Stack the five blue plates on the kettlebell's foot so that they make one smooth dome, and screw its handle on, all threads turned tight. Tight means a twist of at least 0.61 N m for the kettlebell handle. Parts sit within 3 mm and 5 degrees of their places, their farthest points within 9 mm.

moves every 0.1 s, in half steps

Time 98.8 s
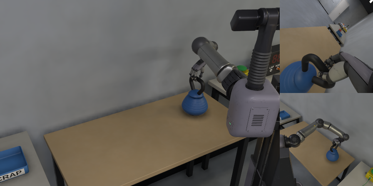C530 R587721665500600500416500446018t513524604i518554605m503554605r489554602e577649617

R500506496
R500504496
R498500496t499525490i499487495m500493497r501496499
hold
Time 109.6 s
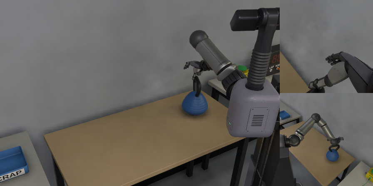C530 R580719683475591534447458573075t520496604i517583605m504583605r490584602e573638609

R610500458t494505501
R587502414t492501500
R541502391t493497499
R496500391t495494499
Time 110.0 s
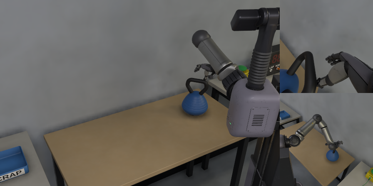C530 R593720671475591534447458573069t511501605i517583605m504583605r490584602e576638612

R460498412t498493499e477468464
R444498438t501494499
R445500465t503495499
R456500482498500500500t508496500
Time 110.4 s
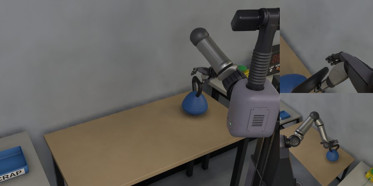C530 R585720662475591535446458573076t503495603i517583605m504583605r490584602e572634606

R472504495487500491500t510497500
R484510502473500483500t514499501
R493516507462500474500t517501502
R499518508458502472500t518502502
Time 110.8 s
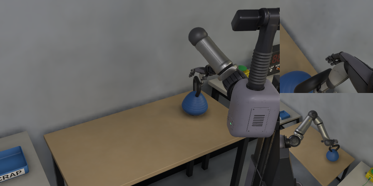C530 R584722662484597521442474577079t505492603i517583605m504583605r490584602e569632602

R503518510459502470500t518503502
R505516511462502472500t517504502
R503512506474502479500t515505502
Rt512506501
